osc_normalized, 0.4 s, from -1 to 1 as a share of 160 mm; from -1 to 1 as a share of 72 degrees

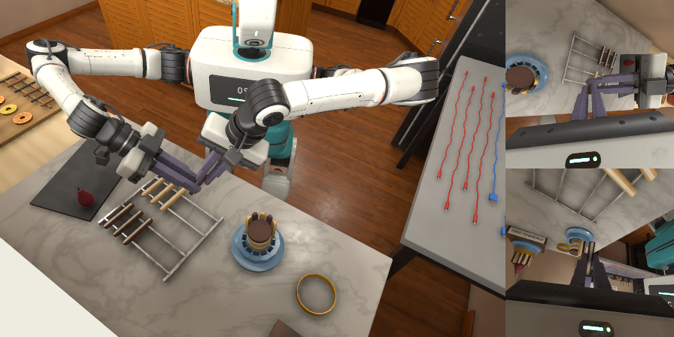R 419 -72 1045, 0 77 -64, -100 0 0, 14. L 421 -45 1085, -1 -47 -88, 0 -88 47, 9. Base. Camera 812 98 1618, -63 -6 -77, -15 99 5

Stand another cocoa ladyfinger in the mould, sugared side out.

[-0.002, -0.014, 0.011, -0.001, 0.000, 0.000, 0.58, -0.001, 0.004, 0.001, 0.000, 0.000, 0.000, 0.90, 0.000, 0.000, 0.000]
